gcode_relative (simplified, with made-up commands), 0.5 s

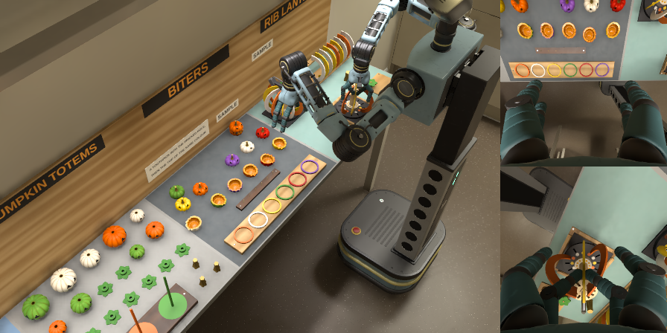R 318 26 155, 0 1 -100, 86 52 0, 87, tips 19 -52 131, 19 51 131, -19 8 129, -19 -8 129. L 338 458 339, 0 0 -100, 0 -100 0, 112, tips 19 66 131, 19 -66 131, -19 -66 131, -19 66 131. Base. Camera -385 1499 1514, 44 -50 -75, -76 -64 -2

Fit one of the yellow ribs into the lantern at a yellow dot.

T1 G91 G1 X1.0 Y-0.3 Z-10.1 A-0.3 B0.3 C0.0 S86.6
